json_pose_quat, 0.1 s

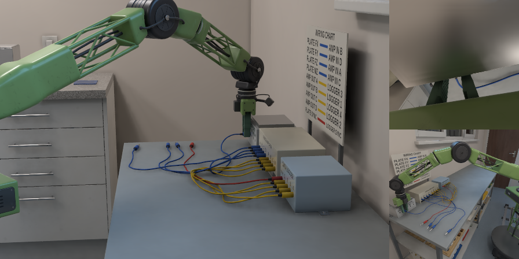R 1127 27 31, 0 0 -100, -63 -77 0, 24. Base. Camera -441 -1418 538, 66 72 -22, 74 -68 -1
{"arm": {"position": [1.127, 0.027, 0.031], "rotation": [0.002, -0.942, 0.336, 0.002], "gripper": 0.024}, "base": [0.000, 0.000, 0.000]}

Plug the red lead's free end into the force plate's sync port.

{"arm": {"position": [1.124, 0.029, 0.041], "rotation": [0.002, -0.945, 0.328, 0.002]}}
